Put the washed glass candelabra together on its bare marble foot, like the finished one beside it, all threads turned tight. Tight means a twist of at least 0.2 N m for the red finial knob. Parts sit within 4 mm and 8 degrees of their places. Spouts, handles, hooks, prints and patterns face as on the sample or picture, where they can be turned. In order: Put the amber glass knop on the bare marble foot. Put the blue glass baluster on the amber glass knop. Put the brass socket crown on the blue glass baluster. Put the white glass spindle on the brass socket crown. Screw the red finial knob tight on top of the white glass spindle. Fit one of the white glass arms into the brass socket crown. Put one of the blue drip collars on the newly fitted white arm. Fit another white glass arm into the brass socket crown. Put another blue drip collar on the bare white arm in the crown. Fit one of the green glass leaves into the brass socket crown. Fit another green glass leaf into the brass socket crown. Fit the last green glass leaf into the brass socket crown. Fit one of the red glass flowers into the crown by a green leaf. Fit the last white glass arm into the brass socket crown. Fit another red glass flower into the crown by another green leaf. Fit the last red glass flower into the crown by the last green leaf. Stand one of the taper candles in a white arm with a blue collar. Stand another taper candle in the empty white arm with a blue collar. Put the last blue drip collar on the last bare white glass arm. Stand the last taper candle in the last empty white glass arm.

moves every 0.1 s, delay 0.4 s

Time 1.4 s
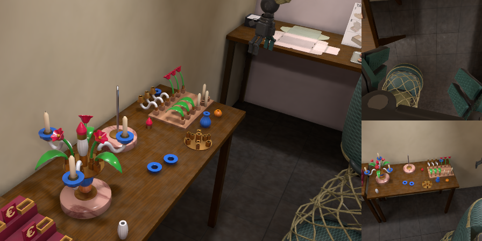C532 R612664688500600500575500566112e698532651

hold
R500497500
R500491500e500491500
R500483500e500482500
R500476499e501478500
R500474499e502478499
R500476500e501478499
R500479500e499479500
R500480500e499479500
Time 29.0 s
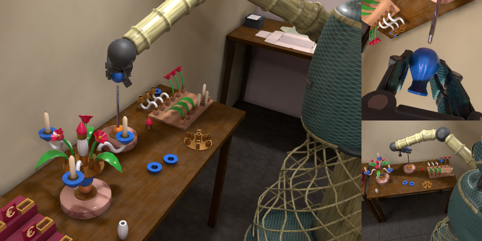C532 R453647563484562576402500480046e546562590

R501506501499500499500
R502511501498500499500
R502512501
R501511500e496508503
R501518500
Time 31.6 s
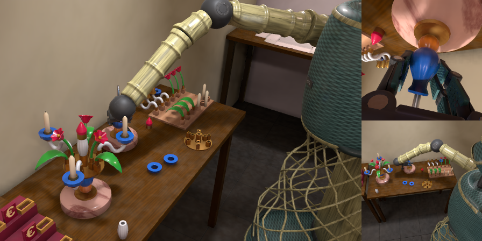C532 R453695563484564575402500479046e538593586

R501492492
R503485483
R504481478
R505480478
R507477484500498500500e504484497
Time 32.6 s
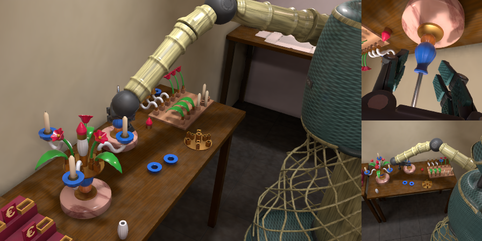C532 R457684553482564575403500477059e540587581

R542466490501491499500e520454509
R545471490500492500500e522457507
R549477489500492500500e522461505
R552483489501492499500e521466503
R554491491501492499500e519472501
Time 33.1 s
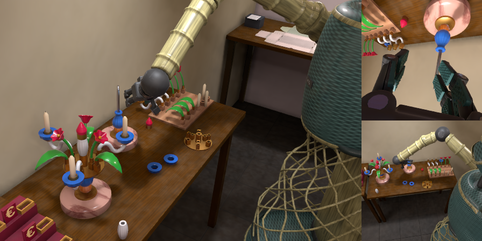C532 R474662549470563571408500461059e549559586

R555498491500492499500e517477500
R555505492500492499500e515482497
R553511494500492500500e512487493
R552517496500492500500e509491491
R551520498501492499500e507496488
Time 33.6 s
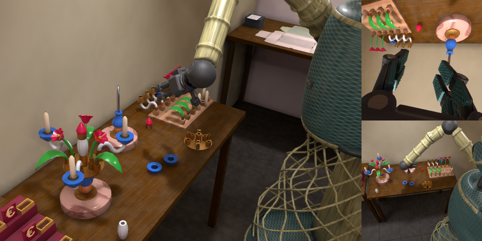C532 R502653545458563565416500446059e560539589

R551526499501491499500e504501485
R548529502500492500500e499507486
R544532506500492500500e483521497
R540536510500492499500e477529499
R533539515500492499500e471538504
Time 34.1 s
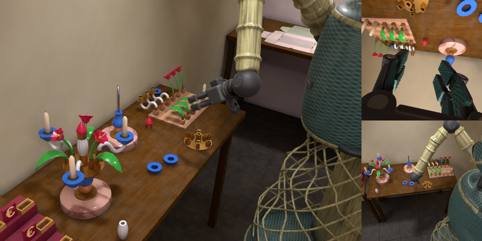C532 R531661543447562558426500432059e567531585

R526538517500492500500e473539503
R514533517500493500500e476535508
R502524515500495500500e478531516
R497513509e486519514
Re495506506
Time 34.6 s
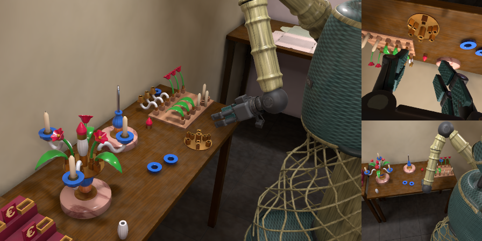C532 R553680549438562548438500421059e559543582

hold
R501499499
R499501501500500500476
R491508506
R483515511501500500500
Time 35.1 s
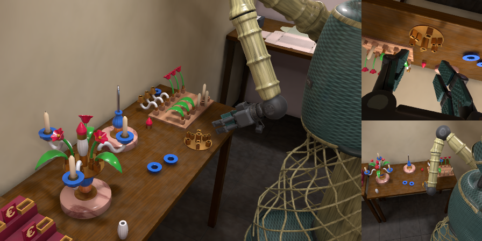C532 R554689554435562544443500418059e550556586

R477521516e492513509
R474524519e490516512
R474525519e490517512
R476522517501500500500e492515510
R480519515e493514509
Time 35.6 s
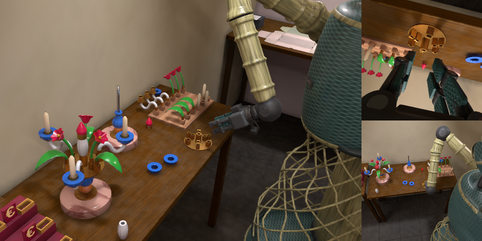C532 R548693558435561545443500418035e549558587

R484515512e495510508
R491509507
hold
hold
hold
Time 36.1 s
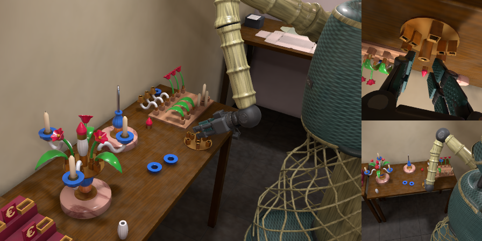C532 R535706567435561546443502418035e544566593

R500500501500500500465
hold
hold
hold
hold
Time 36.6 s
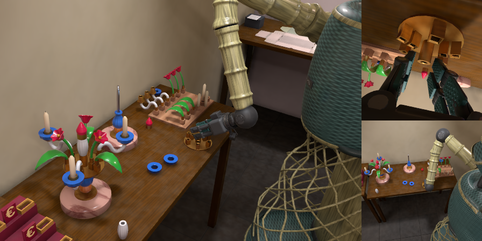C532 R534707568435561546443501418035e543568594

hold
R500498499
R500489499500499500500
R499478500500498500500e507480508
R492466500500495500500e512468515
R483458500499492501500e517459522
